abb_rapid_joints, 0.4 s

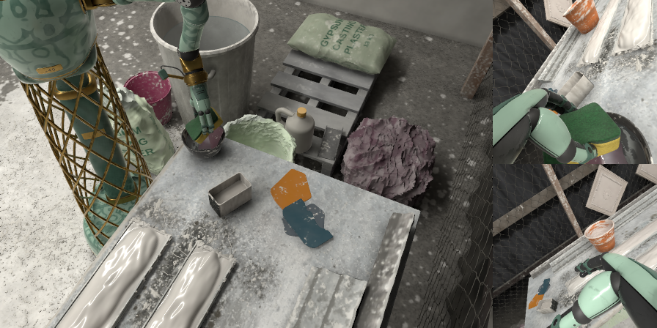R joints 143 59 34 109 -6 -29 18, 407 -97 1210, -22 91 -35, 95 13 -27, 81, tips 13 -10 103, 18 89 104, 3 90 105. L joints 113 46 -29 126 -44 60 -3, 261 337 903, 3 -6 -100, -99 -15 -2, 46, tips 13 -10 104, 18 -69 106, 3 -69 106. Torso joints 802. Camera 1077 211 1789, -58 18 -80, 32 95 -2
T_ROB_R: MoveAbsJ [142.9,58.7,33.9,108.9,-6.3,-29.5,17.7], vmax, fine, tool0;
T_ROB_R: g_MoveTo 80.6;
T_ROB_R: Set_thumb [12.6,-10.3,103.3];
T_ROB_R: Set_index [17.8,89.0,104.3];
T_ROB_R: Set_middle [3.4,89.6,105.3];
T_ROB_L: MoveAbsJ [113.1,46.3,-28.6,125.7,-44.0,60.2,-2.6], vmax, fine, tool0;
T_ROB_L: g_MoveTo 46.3;
T_ROB_L: Set_thumb [12.8,-9.9,104.3];
T_ROB_L: Set_index [17.9,-68.7,105.7];
T_ROB_L: Set_middle [3.5,-68.9,105.9];
Set_torso [801.5];

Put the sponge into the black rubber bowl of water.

T_ROB_R: MoveAbsJ [142.9,58.7,33.9,108.8,-6.3,-29.5,17.6], vmax, fine, tool0;
T_ROB_L: MoveAbsJ [94.8,49.1,-15.1,114.9,-41.5,60.8,-8.7], vmax, fine, tool0;
T_ROB_L: g_MoveTo 31.1;
T_ROB_L: Set_thumb [12.9,-15.6,104.9];
T_ROB_L: Set_index [17.8,-66.1,105.6];
T_ROB_L: Set_middle [3.5,-66.4,105.5];
